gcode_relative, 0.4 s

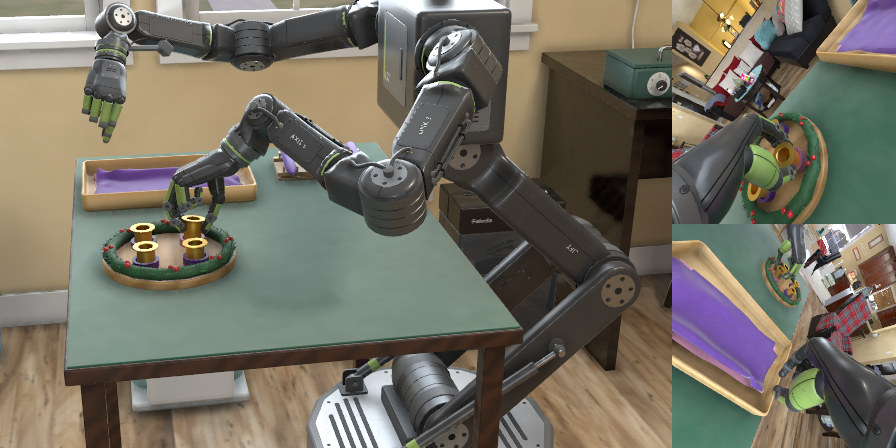R 622 -178 100, 24 1 -97, -1 100 0, 5, tips 15 32 124, 16 61 125, 6 44 74, -10 40 66, -22 39 60. L 488 185 48, 15 10 -98, -97 18 -13, 21, tips 15 -28 124, 24 -64 125, 6 -63 125, -10 -43 56, -22 -42 51. Base. Camera 594 1853 720, -19 -91 -38, -98 20 1

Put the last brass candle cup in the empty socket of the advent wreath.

T1 G91 G1 X0.0 Y0.0 Z0.0 A0.0 B0.0 C0.0 S5.3
T2 G91 G1 X1.0 Y0.8 Z-4.2 A-2.9 B2.3 C-0.4 S6.0
T2 M100 (thumb) -0.4 4.0 2.0
T2 M100 (index) 0.1 -2.1 0.9
T2 M100 (middle) 0.3 -1.0 1.0
